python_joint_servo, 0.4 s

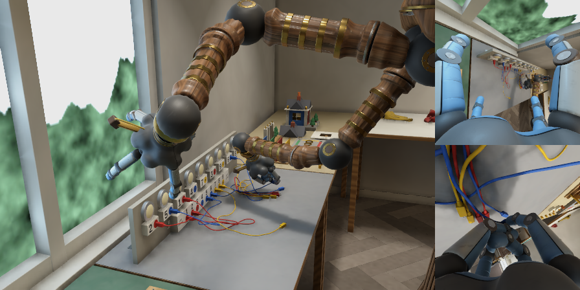R joints -38 36 66 75 -72 -94 94, 621 -403 56, -32 -55 -77, -38 -67 64, 0, tips 0 18 152, 9 0 175, 0 -25 109, -18 0 179. L joints -5 103 112 104 -61 -114 57, 704 455 439, 61 -61 -51, 56 -13 82, 195, tips 0 110 179, 110 0 179, 0 -110 179, -110 0 179. Torso joints 423. Base. Camera 186 1275 747, 37 -88 -29, -93 -38 -3
right.servo_j([-0.663, 0.621, 1.151, 1.300, -1.250, -1.647, 1.648])
right.gripper.move(0.000)
right.move_thumb(0.000, 0.018, 0.152)
right.move_index(0.009, 0.000, 0.175)
right.move_middle(0.000, -0.025, 0.109)
right.move_ring(-0.018, 0.000, 0.179)
left.servo_j([-0.083, 1.798, 1.946, 1.821, -1.068, -1.986, 1.000])
left.gripper.move(0.195)
left.move_thumb(0.000, 0.110, 0.179)
left.move_index(0.110, 0.000, 0.179)
left.move_middle(0.000, -0.110, 0.179)
left.move_ring(-0.110, 0.000, 0.179)
torso.move(0.423)
base.move(0.000, 0.000, 0.000)

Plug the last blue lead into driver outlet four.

right.servo_j([-0.840, 0.537, 1.143, 1.435, -1.176, -1.585, 1.444])
right.move_thumb(0.000, 0.023, 0.146)
right.move_index(-0.008, 0.000, 0.164)
right.move_middle(0.000, -0.026, 0.114)
right.move_ring(0.001, 0.000, 0.168)
